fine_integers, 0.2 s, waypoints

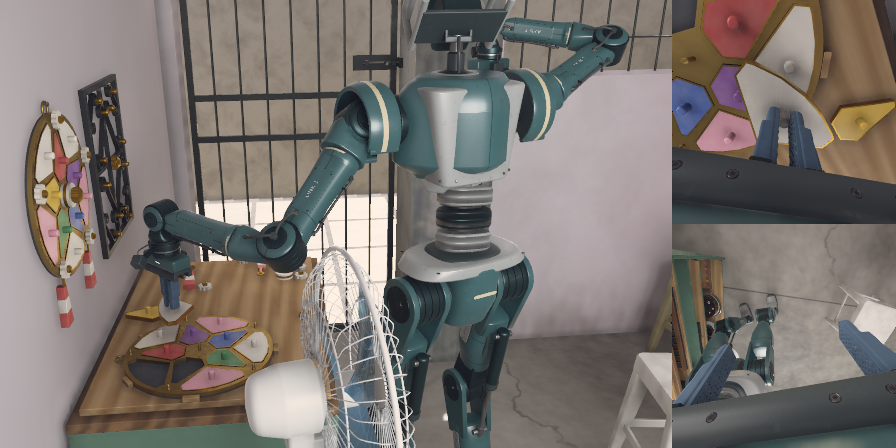R 285 -304 455, 0 0 -100, 0 -100 0, 110. L 204 628 97, 0 0 -100, 92 40 0, 12. Base. Camera -1118 867 753, 84 -42 -34, -45 -89 -1
28456,-30379,45493,-31413,19,0,11000,20409,62751,9662,17185,26278,-26,1160,0,0,0

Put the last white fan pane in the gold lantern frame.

28432,-30407,45513,-31417,20,-4,11000,10976,68330,9395,13968,28241,67,0,41,-16,0
